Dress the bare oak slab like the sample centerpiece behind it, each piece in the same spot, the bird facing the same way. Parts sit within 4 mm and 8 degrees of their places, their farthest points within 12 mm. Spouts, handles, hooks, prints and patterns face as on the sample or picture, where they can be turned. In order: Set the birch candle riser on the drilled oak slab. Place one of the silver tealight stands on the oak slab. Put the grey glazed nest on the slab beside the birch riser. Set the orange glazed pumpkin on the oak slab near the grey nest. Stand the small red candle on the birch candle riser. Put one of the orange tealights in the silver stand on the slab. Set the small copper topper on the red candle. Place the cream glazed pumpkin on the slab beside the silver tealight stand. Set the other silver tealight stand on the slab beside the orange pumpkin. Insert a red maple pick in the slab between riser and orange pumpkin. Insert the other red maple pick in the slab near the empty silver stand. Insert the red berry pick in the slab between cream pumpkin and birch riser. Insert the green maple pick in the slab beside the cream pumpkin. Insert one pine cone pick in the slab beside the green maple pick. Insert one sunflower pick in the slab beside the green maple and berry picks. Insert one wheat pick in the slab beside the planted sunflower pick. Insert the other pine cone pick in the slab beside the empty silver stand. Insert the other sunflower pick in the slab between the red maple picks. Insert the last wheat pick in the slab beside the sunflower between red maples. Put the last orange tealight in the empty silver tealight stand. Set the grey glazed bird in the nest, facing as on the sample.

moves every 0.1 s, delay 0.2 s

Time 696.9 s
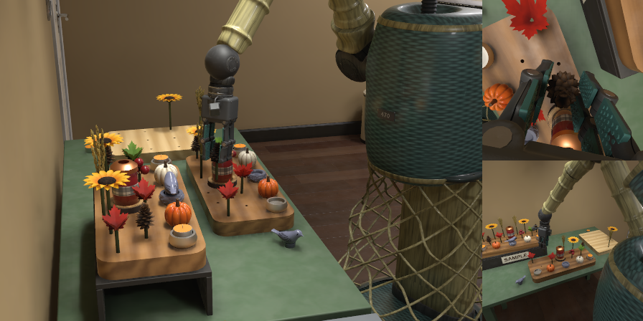C521 R491645638494599488408499539034e553500702

R520516491500495499500
R508511496
hold
hold
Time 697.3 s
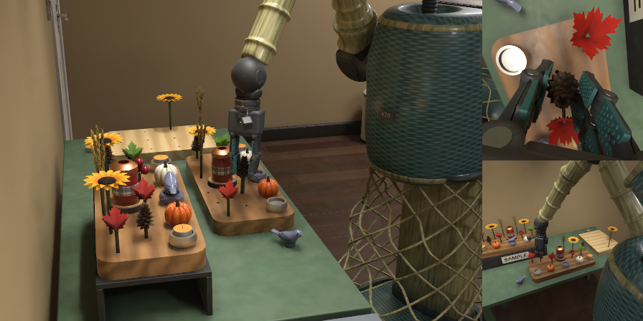C521 R504652632496599487404500528034e554501698

R501506501
R502513501
R502515501
R502513501
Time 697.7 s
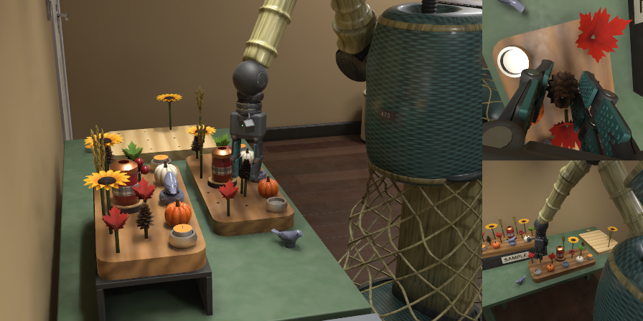C521 R504654633496599487404500528034e553503697

R502510500
R501508499
R500506499
R500504499
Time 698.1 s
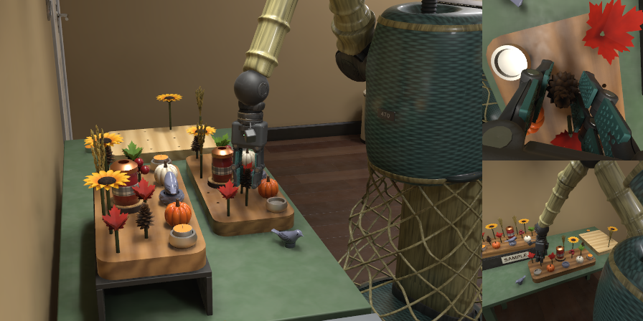C521 R505659633496599487404500529034e551505694

hold
R500500500
hold
hold
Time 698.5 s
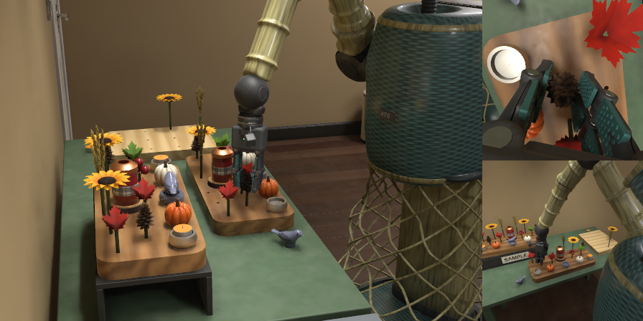C521 R505661632496599487404500529034e550506694

R500505500
R501510500
R500512500
R500511500
R501509500
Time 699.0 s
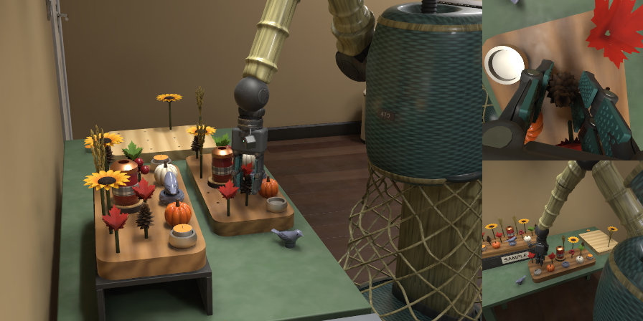C521 R505663632496599487404500529034e549507692

R501507499500500500522
hold
hold
hold
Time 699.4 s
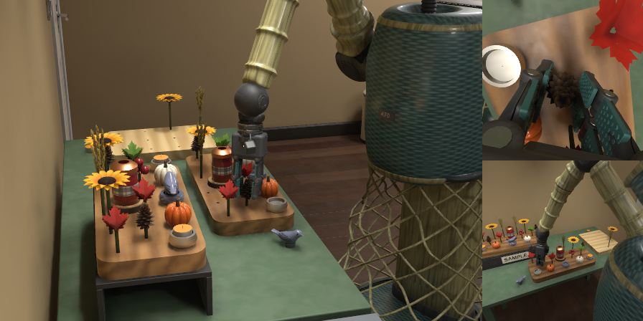C521 R505666632496599486404500529044e547509691

R500497501
R500487500
R500473500
R500459500
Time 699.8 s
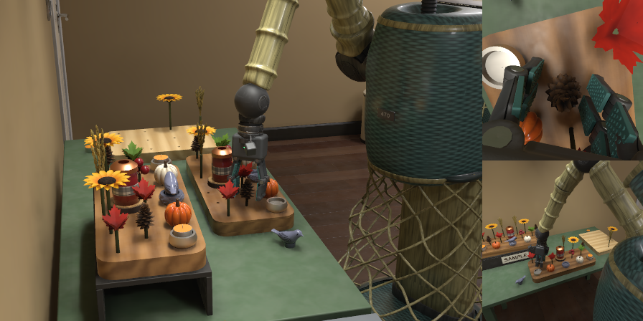C521 R505666632496599486404500529057e548507692

R500450502
R496449509
R492454519500500500506e517477533
R487464532e508480536
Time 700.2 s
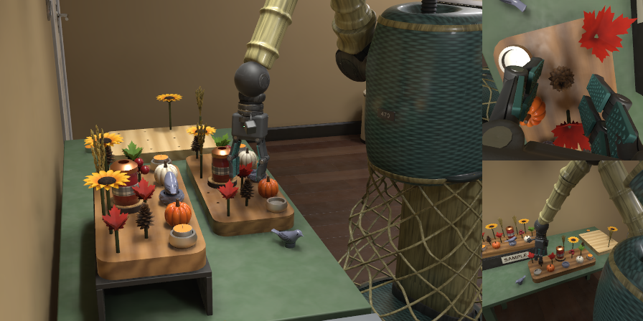C521 R505647633495599486404500529057e557497703

R484474542499500500511e500483541
R481478546e497485543
R482479547499500500504e498486542
R482479547
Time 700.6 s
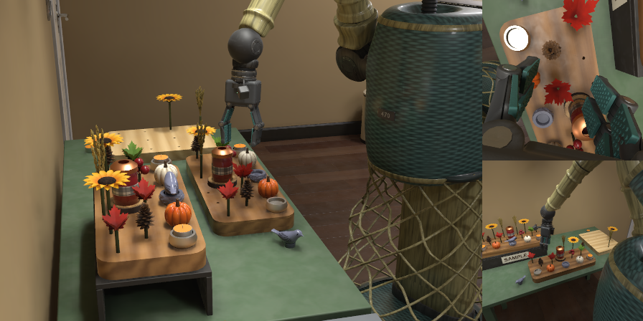C521 R499632648495599485404500529068e558489721

R482481547500500500505
R481483548500500500500
R480485549500500501504
R481488550500500501500
